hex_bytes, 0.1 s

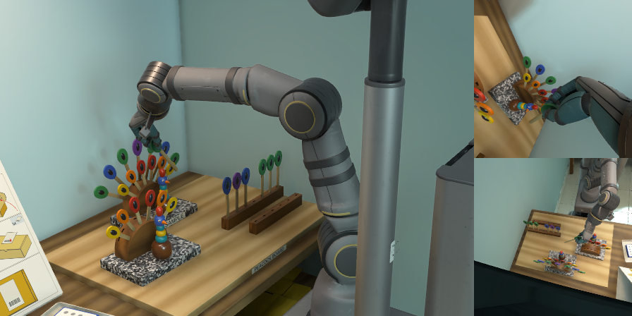R -189 466 1341, 31 87 38, -78 0 62, 3, tips 12 32 104, 18 47 104, 3 49 104. Base. Camera 717, -1 35 94, 100 2 0

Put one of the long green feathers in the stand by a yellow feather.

90B7FE773806775806FFF800800800800800800800800800800800800
